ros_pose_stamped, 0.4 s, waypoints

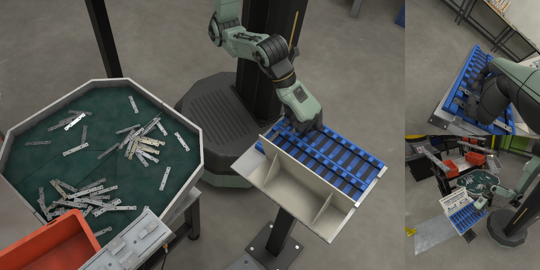R 57 439 88, -1 3 -100, -29 96 4, 7, tips 22 38 128, 25 72 131, 8 55 75, -14 51 68. Base. Camera 620 923 1010, -26 -52 -81, -89 45 -1
pose: {position: {x: 0.0567, y: 0.4388, z: 0.0881}, orientation: {x: 0.148, y: -0.989, z: -0.017, w: 0.005}}
gripper: {position: 0.0065}
thumb: {thumb_x: 0.0219, thumb_y: 0.0377, thumb_z: 0.1281}
index: {index_x: 0.0245, index_y: 0.0721, index_z: 0.1311}
middle: {middle_x: 0.0083, middle_y: 0.0546, middle_z: 0.0753}
ring: {ring_x: -0.0135, ring_y: 0.0514, ring_z: 0.0677}
base: {forward: 0.0000, left: 0.0000, turn_left: 0.000}

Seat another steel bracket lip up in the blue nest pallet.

pose: {position: {x: 0.0575, y: 0.4363, z: 0.0943}, orientation: {x: 0.148, y: -0.989, z: -0.017, w: 0.005}}
gripper: {position: 0.0114}
thumb: {thumb_x: 0.0219, thumb_y: 0.0329, thumb_z: 0.1301}
index: {index_x: 0.0240, index_y: 0.0731, index_z: 0.1306}
middle: {middle_x: 0.0083, middle_y: 0.0536, middle_z: 0.0822}
ring: {ring_x: -0.0135, ring_y: 0.0499, ring_z: 0.0736}
base: {forward: 0.0001, left: 0.0000, turn_left: -0.001}
